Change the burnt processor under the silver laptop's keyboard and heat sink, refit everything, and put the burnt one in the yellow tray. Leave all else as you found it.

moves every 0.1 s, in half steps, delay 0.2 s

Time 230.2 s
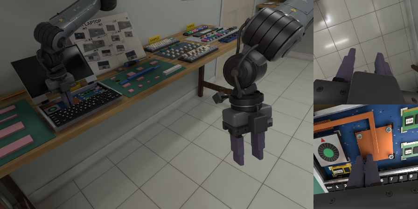C534 R400611422500600500580500560007e448515473 L550600330509595470404500473041e602521393

R502500502500610500500e500500500
R502500502500610500500e500500500
R502500500500608498500e500500500
R502500500500608498500e500500500
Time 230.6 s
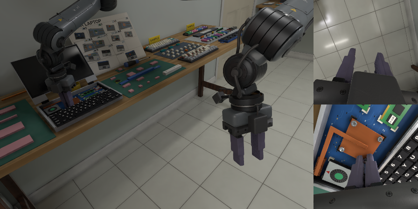C534 R400611422500600500598500481007e448515473 L550600330509595470404500473041e602520393

R502500498500602500510e502500500
R502500498500564500507
R502500498500522500500
hold
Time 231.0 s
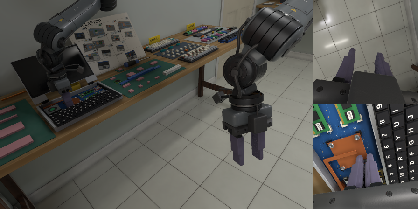C534 R400611422500600500554500416007e448515473 L550600330509595470404500473041e602520393

R498498500500498500500
R498490502500484500500
R500484500500472500500
R500488500500478500500
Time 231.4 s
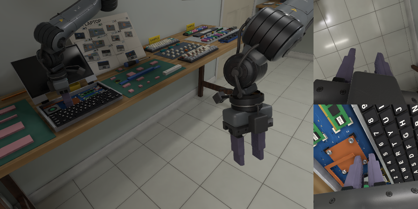C534 R400611422500600500546500411014e449515473 L550600330509595470404500473041e602520393

hold
R500500500
hold
hold
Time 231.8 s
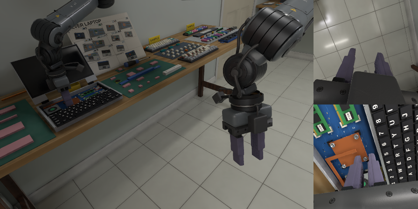C534 R400609422500600500558500419014e445512475 L550600330509595470404500473041e602520393

R500500500500454500500
R500500500500408500500
R500500502500394500500
R500500500500394500500
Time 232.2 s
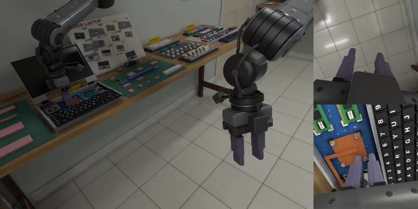C534 R400609422500600500569500428014e445512475 L550600330509595470404500473041e602520393

R500500500500394500500
R500500500500392500500e493488505
R500500500500392500500e498498502
R500500500500394500500
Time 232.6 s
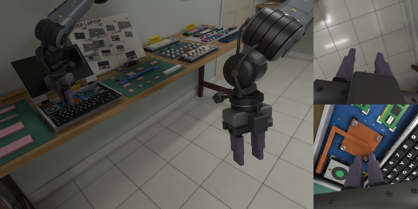C534 R400609422500600500600500502014e441507477 L550600330509595470404500473041e602520393

R500500500500394500500e500500500
R500500500500392500500e502506498
R500502500500392500500e500504500
R500500500500394500500e498500500
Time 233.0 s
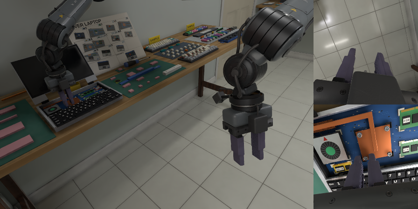C534 R400609422500600500566500575014e440506478 L550600330509595470404500473041e602520393

R500498500500394500500e498498500
R500498500500392500500e498498500
R500500500500392500500e500498500
R500500500500392500500e502504498
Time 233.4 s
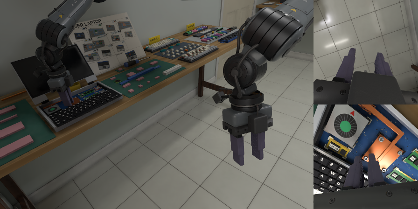C534 R400609422500600500490500599014e440507478 L550600330509595470404500473041e602520393

R500500500500392500500
R500502500500392500500e500500500
R498500500500392500500e502504500
R500500500500392500500e500502500
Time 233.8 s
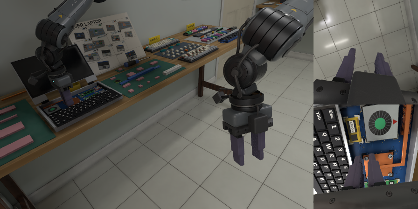C534 R400609422500600500419500559014e440506478 L550600330509595470404500473041e602520393

R500498500500394500500e500498500
R500500500500394500500e500500500
R500502500500392500500e500502500
R498500504500396500500
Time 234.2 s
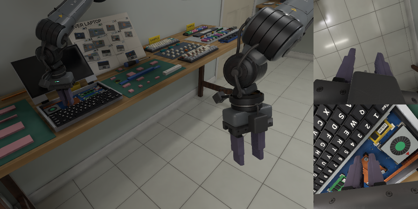C534 R400609422500600500402500481014e440506478 L550600330509595470404500473041e602520393

R484498516500422500500
R470500532500450500500
R465500538500462500500
R470500532500468500500
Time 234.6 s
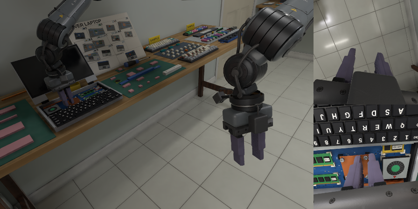C534 R399609423500600500440500420014e439504479 L550600330509595470404500473041e602520393

R481500520500480500500
R491500509500492500500
R496500503
R498500502500500500500
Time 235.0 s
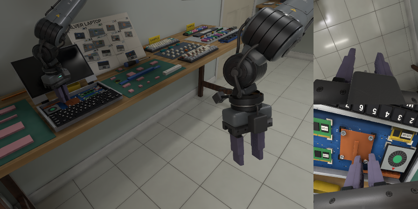C534 R392609430500600500461500408014e435502483 L550600330509595470404500473041e602520393

R500500500
hold
hold
R500508500
R500516500500500500486
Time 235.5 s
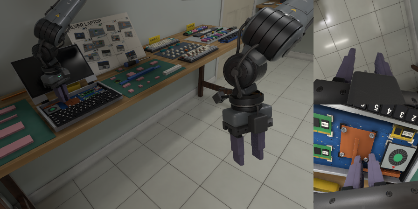C534 R391609431500600500462500408014e435502483 L550600330509595470404500473041e602520393

hold
hold
hold
hold
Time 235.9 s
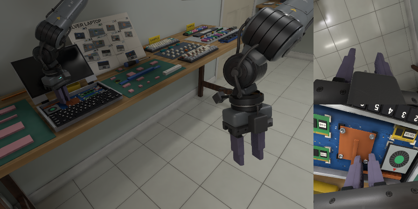C534 R391611431500600500462500408014e436504483 L550600330509595470404500473041e602520393

hold
R500504500500508500500
R500504498500546500500
R500504498500586500500
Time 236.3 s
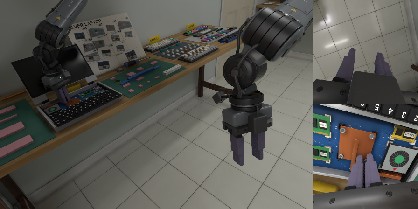C534 R391611431500600500462500408007e435504483 L550600330509595470404500473041e602520393

R500504498500604500500
R500504498500610500500
R500504498500610500500e519530490
R500504498500610500500e522528485
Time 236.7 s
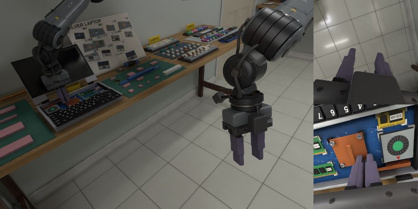C534 R391611431500600500419500441007e437508482 L550600330509595470404500473041e602521393

R500504498500610500500e529528481
R502504500500610502500
R502504500500610502500e511512493
R502504500500608500500e502504498
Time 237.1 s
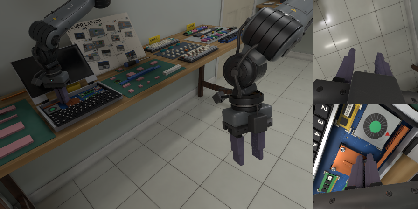C534 R391611431501600500402500520007e441513479 L550600330509595470404500473041e602520393

R502504498500608500500e502502500
R502504498500610500500e502502498
R502504498500610500500e502502498
R502504498500608500500e502502500
